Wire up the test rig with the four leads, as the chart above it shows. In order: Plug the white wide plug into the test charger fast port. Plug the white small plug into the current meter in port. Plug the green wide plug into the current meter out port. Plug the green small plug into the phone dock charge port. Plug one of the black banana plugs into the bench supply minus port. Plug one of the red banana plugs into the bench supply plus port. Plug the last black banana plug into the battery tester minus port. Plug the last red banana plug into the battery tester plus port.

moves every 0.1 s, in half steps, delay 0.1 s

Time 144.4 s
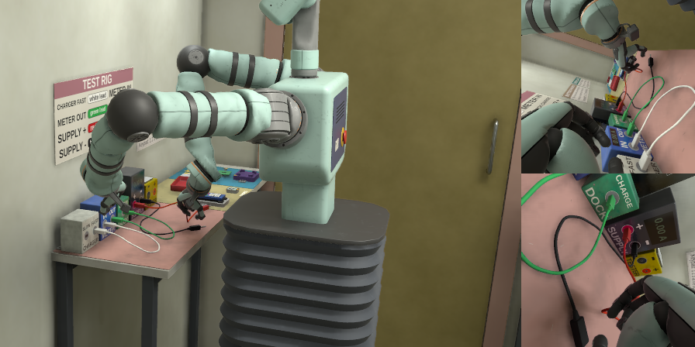C515 R465661704529591531426500568013t514521590i514558591m505537563e463552701 L419634641467586540469530410008t515475591i515446592m506464562e450560550

R504528501e500528484
R502522501e500520485
R502520501
R502514501
R502506501
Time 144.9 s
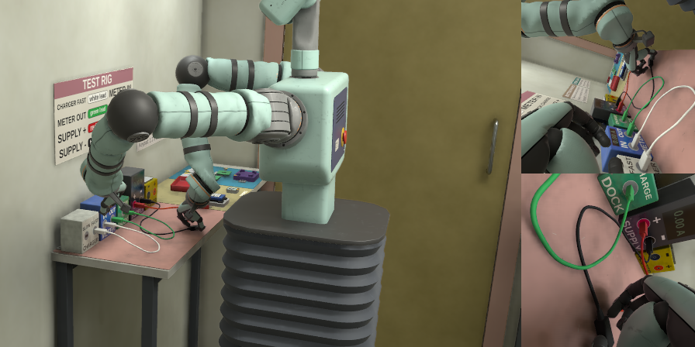C515 R465667704529590531427500568014t514521590i514558591m505537563e463558698 L419634641467586540469530410008t515475591i515446592m506464562e450560550

R502502501
hold
Rm499500500
hold
hold
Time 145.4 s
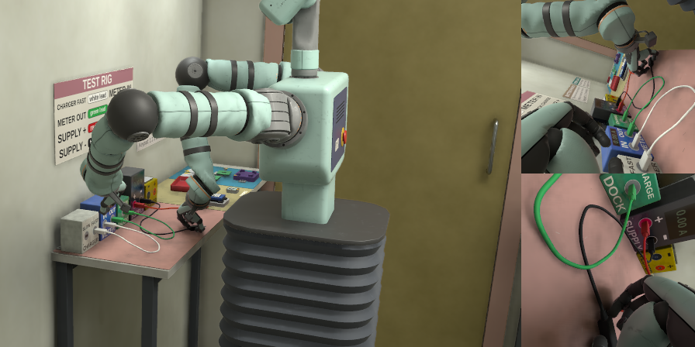C515 R465667703529591531427500568014t514521590i514558591m505537563e463558697 L419634641467586540469530410008t515475591i515446592m506464562e450560550

hold
Ri500500501
hold
Rm501500499
hold
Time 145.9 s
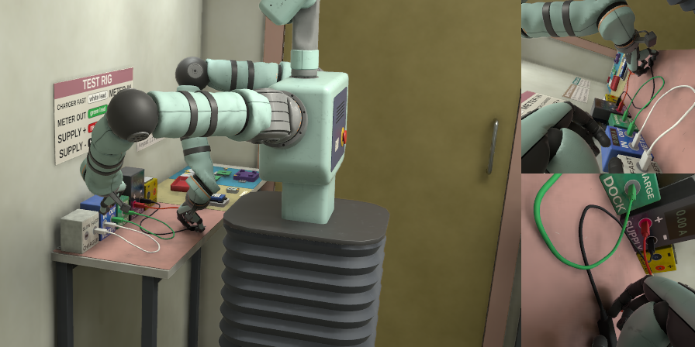C515 R465667703529591531427500568014t514521590i514558592m505537562e463558697 L419634641467586540469530410008t515475591i515446592m506464562e450560550

Rm501500500
hold
hold
hold
hold
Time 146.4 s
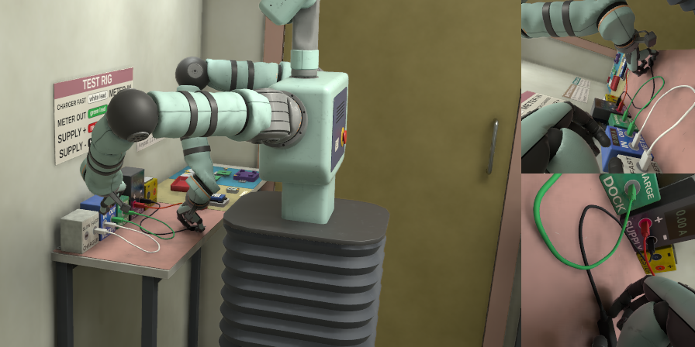C515 R465667703529591531427500568014t514521590i514558592m506537562e463558697 L419634641467586540469530410008t515475591i515446592m506464562e450560550

hold
Ri500501500
Rt501505500i501495500
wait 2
Ri500495500
Ri500495500
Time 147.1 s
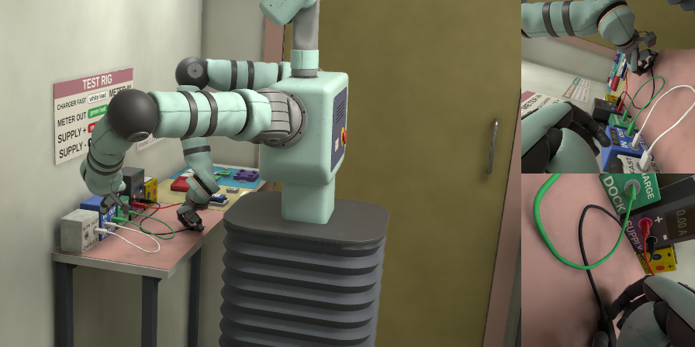C515 R465667704529591531427500568007t515525590i515554591m506537562e463558698 L419634641467586540469530410008t515475591i515446592m506464562e450560550

Rt500501500
Rt500502500i501496500
Rt500503500i501496500
Rt500501499i500498499
Rt501508496i501493496m500500498
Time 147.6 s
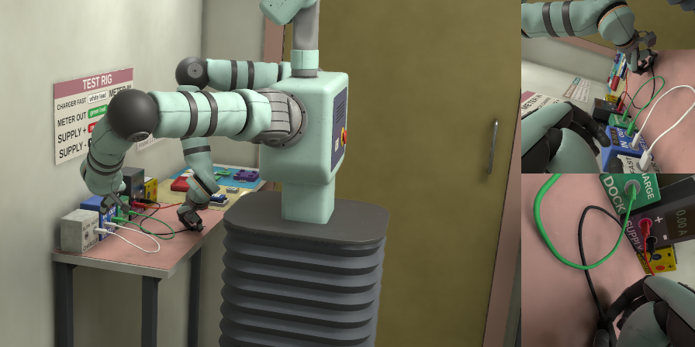C515 R465667704529591531427500568003t515526591i516549591m506537562e463558698 L419634641467586540469530410008t515475591i515446592m506464562e450560550

Rt502514492i503488492m500500497
Rt502511495i502490495
Rt501507497i501493497m500500497
Rm500500497
hold
Ri501494497m500500497
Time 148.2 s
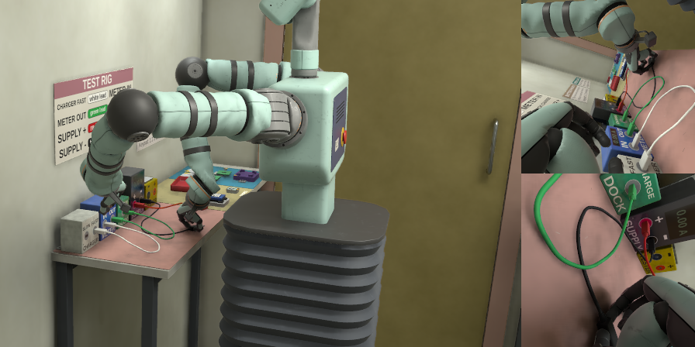C515 R465668703529591531427500568003t514527590i515548591m506537557e463558698 L419634641467586540469530410008t515475591i515446592m506464562e450560550

hold
Rm500500497
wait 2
Rm500501498
hold
R502490501500498500500
R500476502
R499454502500496500500e499470529
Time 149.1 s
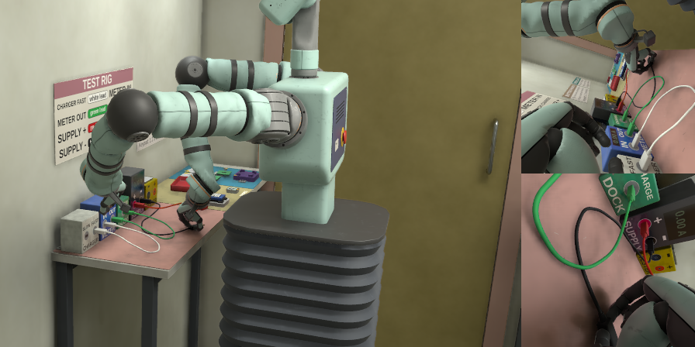C515 R465665704529591531426500567003t514527590i515548591m506538553e463556698 L419634641467586540469530410008t515475591i515446592m506464562e450560550

R499432502500492500500e499456552
R498416509500486500500t501508496i501493497e503446569 Le499502502
R497406519500480500500t502510495i502491496e512434571
R496420532500474502500t502512494i502490495e517438566
R501454543500466500500t502513493i502489493
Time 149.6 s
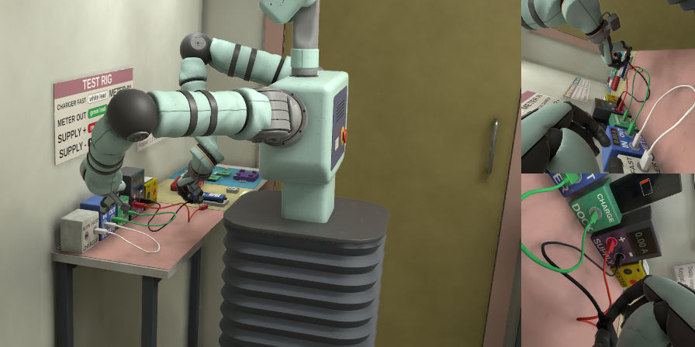C515 R464645707523591535416500555003t515527590i516548591m506538552e465541715 L419634641467586540469530410008t515475591i515446592m506464562e450560550

R501480551502464500500t502515492i502487492
R502494555502464500500t503516491i502486491e511506584
R504502557500462500500e518524611
R504504557500462500500t503517491i503485491e532536624
R503504553500464502500t503518490e545534627
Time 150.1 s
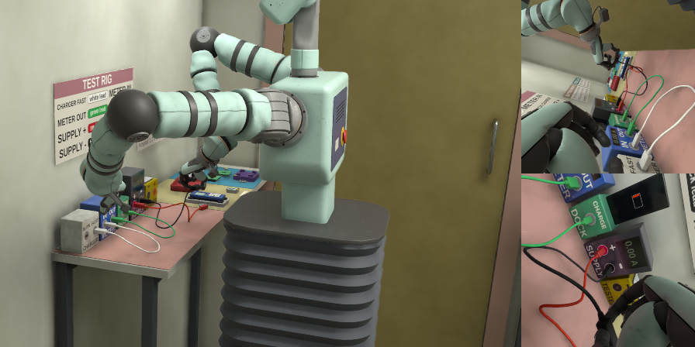C515 R463643722510590541403501522003t515527591i515548591m506538552e470543740 L419634641467586540469530410008t515475591i515446592m506464562e450560550

R502504549500464502500e557530620
R501504543500464500500e569528608
R497504536500462500500e574520595
R495504530499462502500e573518576
R492504527499462502500e572512564
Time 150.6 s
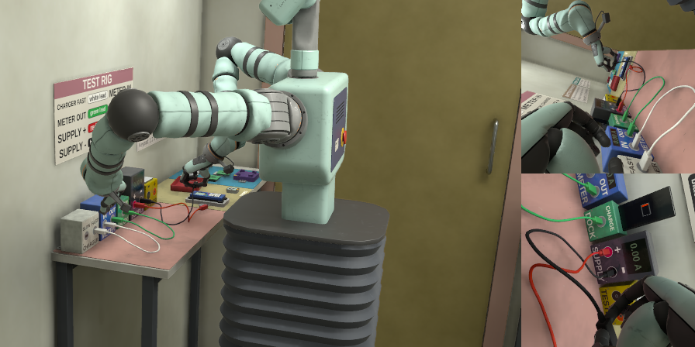C515 R462645733495590542401500488003t515527591i515548592m506538552e488549768 L419634641467586540469530410008t515475591i515446592m506464562e450560550

R491504523500462500500e567508551
R490506517500464500500e560510542
R486506512500464502500e555512536
R485506508500462502500e549512529
R483506504500462502500e543516524
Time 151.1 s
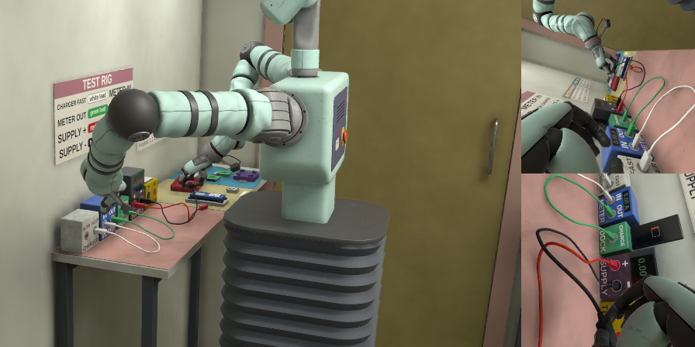C515 R458647737480590538411500454003t515527591i515548592m506538552e504552779 L419634641467586539469530410008t515475591i515446592m506464562e450560550

R483506504500462502500e536514518
R484508504498462500500e531512515 L503498505
R484506502498464500500e521506511 L505498513
R484504504500464500500 L508496523
R484508504500462500500t502516491i503486492 L510498532
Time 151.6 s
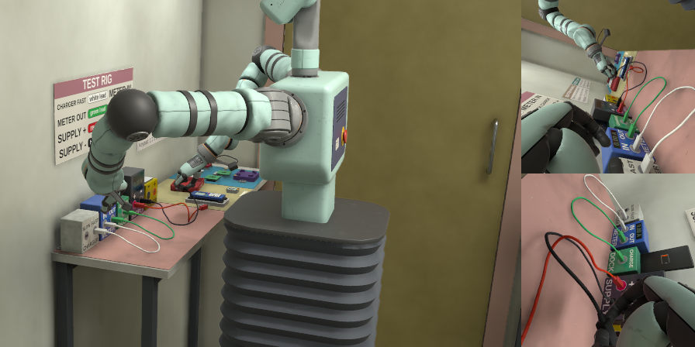C515 R452649738468590529432500426003t515527591i515548592m506538552e511554782 L420634644467586539469529410008t515475591i515446592m506464562e448561552

R484508502498462500500t502514492i502488493 L514498540
R484506502498464500500t502512493i502490494 L516496546
R483506504500464502500t502514493i502488493 L514496546
R484506504500464502500t502515492i501487492 L513496542
R483510504498468500500t503517490i502485490 L513496536
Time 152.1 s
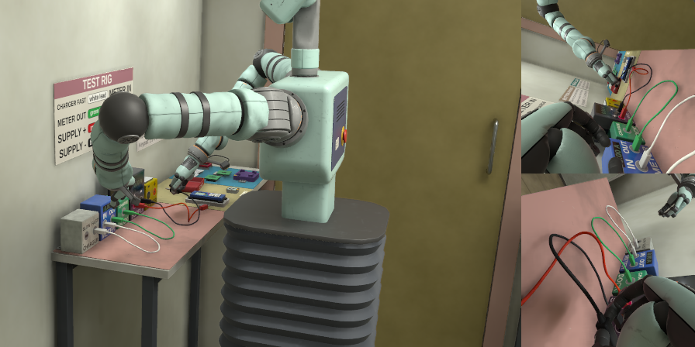C515 R447652739459590516462499407003t515527591i516548592m506538552e512558783 L423634656467586539469529410008t515475591i515446592m506464562e443563559

R477516506498472500500 L511496528
R472520505500482500500 L506498517
R472522505500492500500 L503498505
R480516503t503516491i503486491
Rt502514492i502488492
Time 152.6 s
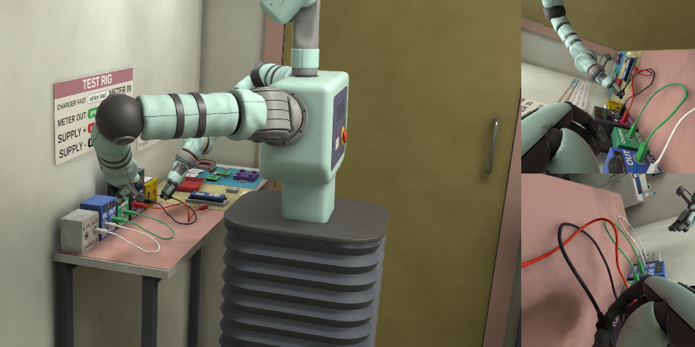C515 R440658741457590509476498403003t515527591i516548592m506538552e510568783 L424634660467586539469529410008t515475591i515446592m506464562e442565561

R501498498t502510495i502492495
Rt501509495i501493496
hold
Rt502509496
hold
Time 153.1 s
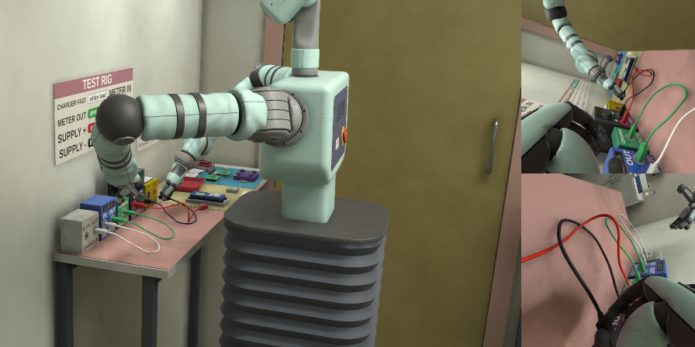C515 R440658741457590509476498403003t515527591i515548592m506538552e510568783 L424634660467586539469530410008t515475591i515446592m506464562e442565561

R500496498
L501498498
R501496498
hold
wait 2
R500496500502498500500
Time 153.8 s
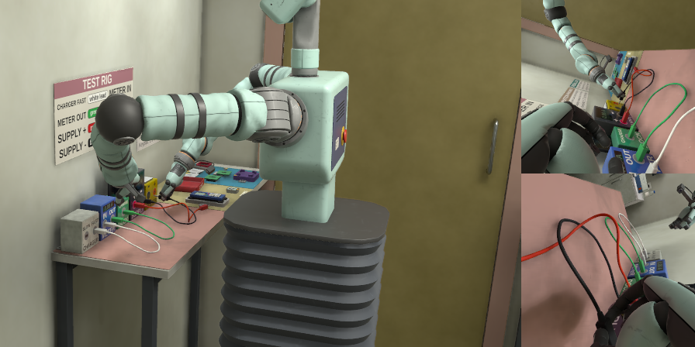C515 R440658741457590509476498403003t516527591i515548592m506538552e510568782 L424634660467586540469530410008t515475591i515446592m506464562e442565561

R498496500501494498500
R496496499501492498500
R494496500501492498500
R494496501501492496500
R494496501501490496500
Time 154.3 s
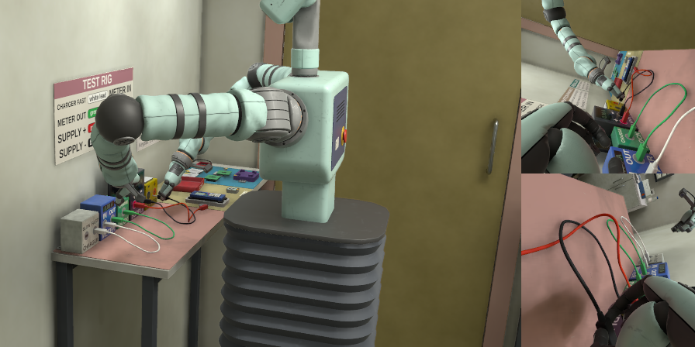C515 R438658741459591508482500402003t516527591i515548592m506538552e507568781 L424634660467586539469530410008t515475591i515446592m506464562e442565561

R496496499501492498500
R498498500502496500500
R498498500
R498496500
R498496499
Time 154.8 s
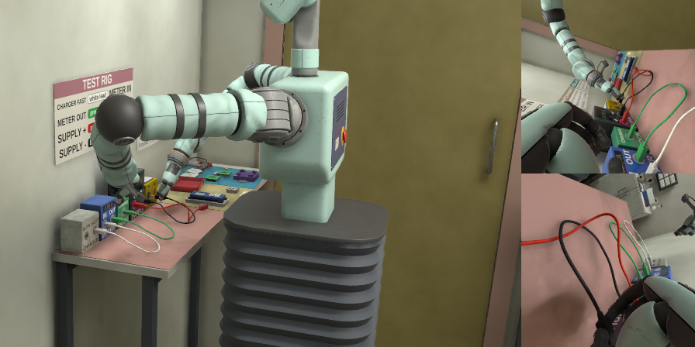C515 R437658741460591507487501401003t516527591i515548592m506538552e506568781 L424634660467586540469530410008t515475591i515446592m506464562e442565561

R496498499
R496498501
R498496500
R498496499
R496496499
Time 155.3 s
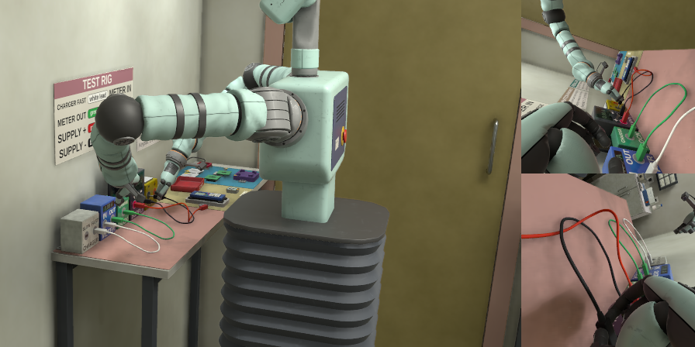C515 R435658742460591507486501401003t516527591i515548592m506538552e505568780 L424634660467586539469530410008t515475591i515446592m506464562e442565561

R496496501
R496496501
R494498501t500509496
R492498502
R490496501t500510495i502491495
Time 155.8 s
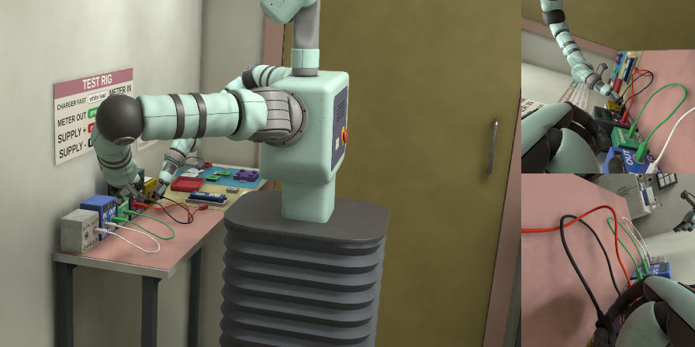C515 R434658742460591507486501401003t516527591i515548592m506538552e504569780 L424634660467586540469530410008t515475591i515446592m506464562e442565561

R490496501t500512494i502490494
R492498502t500514493i502488493
Rt500515492i502487492
Rt500517491i503485491
Rt501517490i502484489
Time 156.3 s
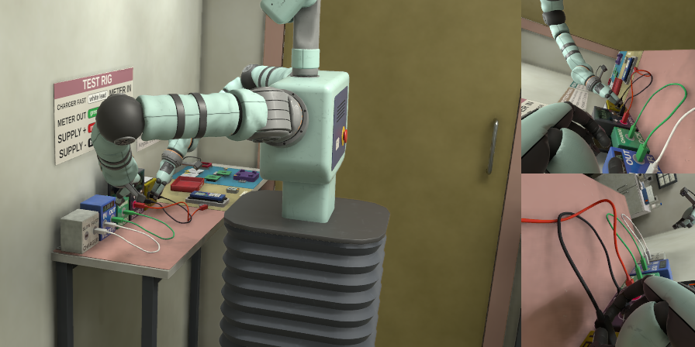C515 R432658743460591507486501401003t516527591i517548592m506538552e503569779 L424634660467586539469529410008t515475591i515446592m506464562e442565561

R499496496500498500500
Rt501517490
hold
hold
hold
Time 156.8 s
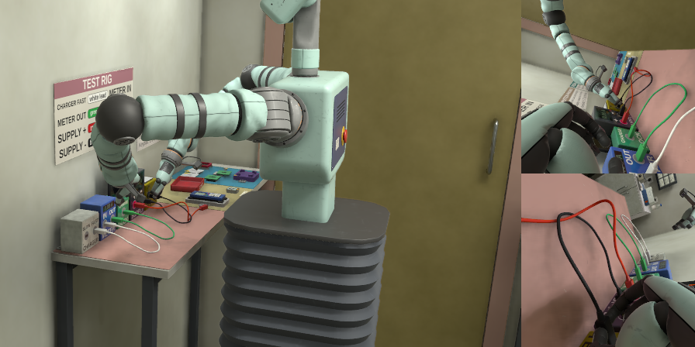C515 R432658743460591506487501401003t516527591i515548592m506538552e503569779 L424634660467586539469529410008t515475591i515446592m506464562e442565561

hold
Rt500514493i503488493
Rt500505498i501496498
R502496500t500499500i500501500
Rt500498500
Rt500497500i500502500
R501498498t500497500i500502500
Ri500502500
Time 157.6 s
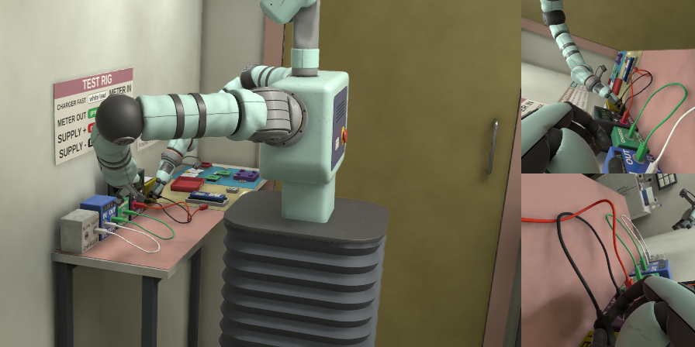C515 R432658743460591506487501401006t517525591i515549592m506538552e503569779 L424634660467586540469530410008t515475591i515446592m506464562e442565561

Rt499500500i500503500m500500502
Rt499502500m500499505
Rm500498506
Rt499502500m500499506
R506496499500504500500m499500505
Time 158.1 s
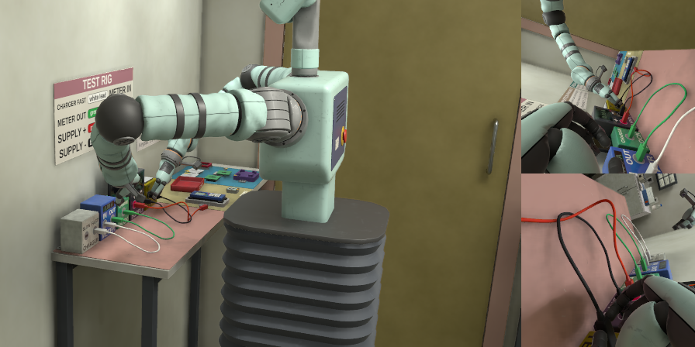C515 R432658742460591506487501401006t516525591i515553592m506536558e503569779 L424634660467586540469530410008t515475591i515446592m506464562e442565561

R510498498500508500500
R515498494499510502500
R517498494499514502500t500500499
R516498496499514502500
R514498497500510502500
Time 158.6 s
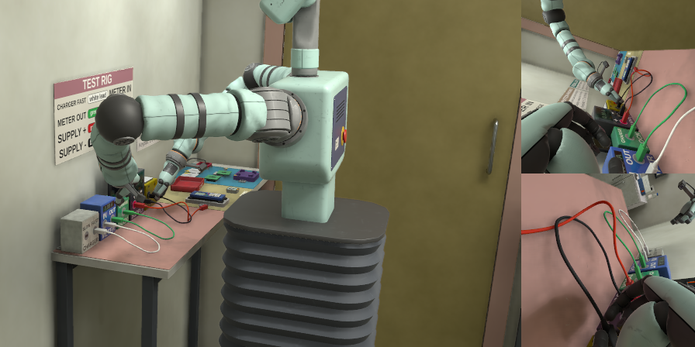C515 R435658742459591510477500403006t515526590i515553592m505537561e506568781 L424634660467586540469530410008t515475591i515446592m506464562e442565561

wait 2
Rm500500501
R501496498
Rt500502501i500497500
Rt500504501i500495500
Rt500504500i500495500
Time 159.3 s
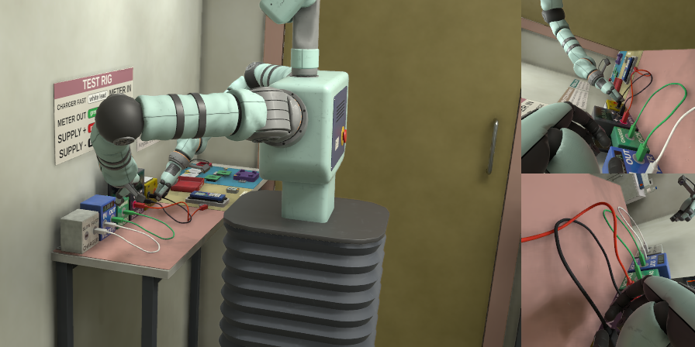C515 R436658742459591511475500403005t515526590i515552592m505536562e506567781 L424634660467586540469530410008t515475591i515446592m506464562e442565561

Rt500504500
Rt500499499i500499499
Rt500502498i501496497m500500499
Rt501507495i502491494m500500497
Rt502513493i503487492
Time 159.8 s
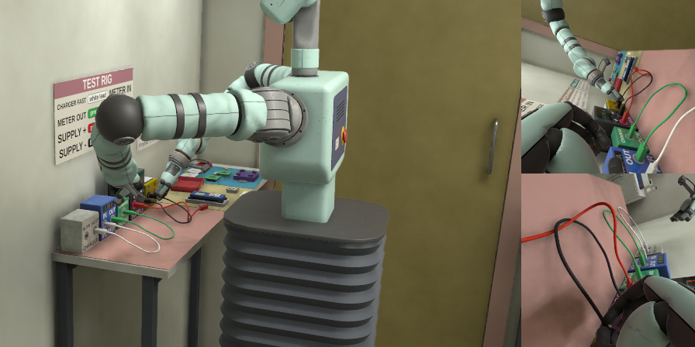C515 R436658742459591511475500403000t515530589i516545590m505536561e506567781 L424634660467586539469530410008t515475591i515446592m506464562e442565561

Rt501511495i502490495m500500497
Rm500500497
Rt501509496i502492496
Rt501508497i501493497m500500497
Rt501506498i501494498
Rt501504499i501496499m500500497
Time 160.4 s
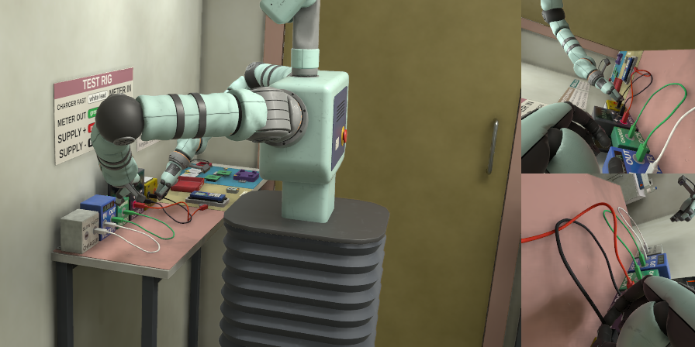C515 R436658742459591511475500403000t515531590i516544591m505536556e506567781 L424634660467586540469530410008t515475591i515446592m506464562e442565561

R500496500t500503499
R498496500t500503499i500498499m500501499
R496498499t500502499m500501501
R494498500i500499499m500500502
R492498502t500501500i500499500m500500503
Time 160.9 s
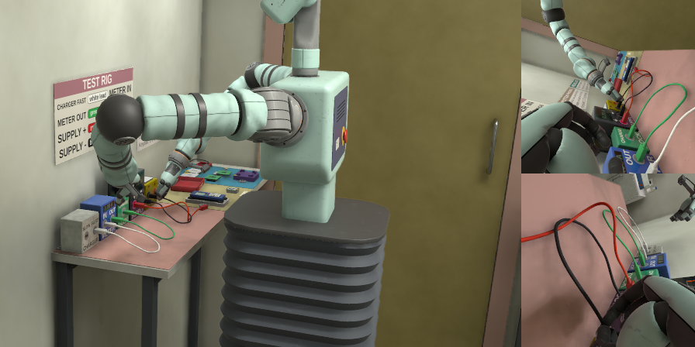C515 R436658742459591511475500403000t515530590i516545591m505537555e506567781 L424634660467586540469530410008t515475591i515446592m506464562e442565561

R492498502m500500503
R492498500m500500503
R490498501m500500503
R490498502m500500503
R490500502
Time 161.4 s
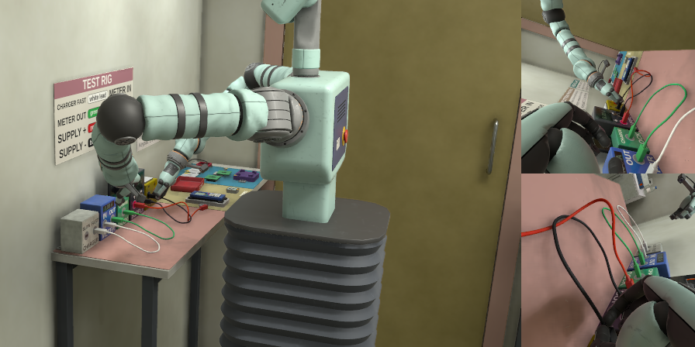C515 R435658742459591511475500403000t516530591i516545592m505537559e505568780 L425634660467586540469530410008t515475591i515446592m506464562e442565561

R490500502t499501500i500499500
R488500503m500500501
R486500503
R486498503
Rt499503499i500499500
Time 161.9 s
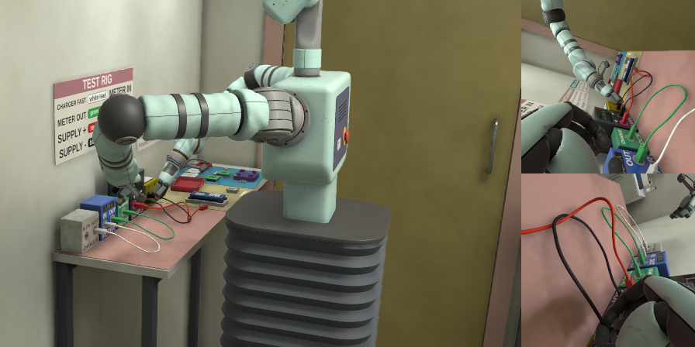C515 R434658742459591511475500403000t516529590i516545591m505536561e505568780 L425634660467586540469530410008t515475591i515446592m506464562e442565561

Ri500498500m500500499
hold
R488498503m500500498
R498498500t499502500i500501501m500500499
R508496498t498499500i499506501m500500502
R507498496t499496500i499508500
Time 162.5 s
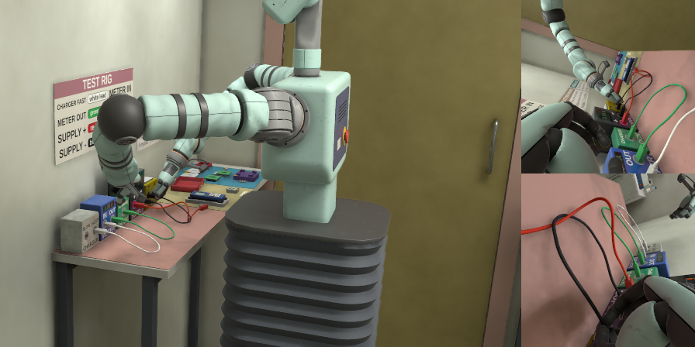C515 R435658742459590511475500403000t516529590i516545591m505537559e505568780 L424634660467586540469530410008t515475591i515446592m506464562e442565561

R505496497t499496500i499508500
R509484496t499496500m500500502
R513470495t499498500
R521450495500504500500
R526440496500510500500t500501500
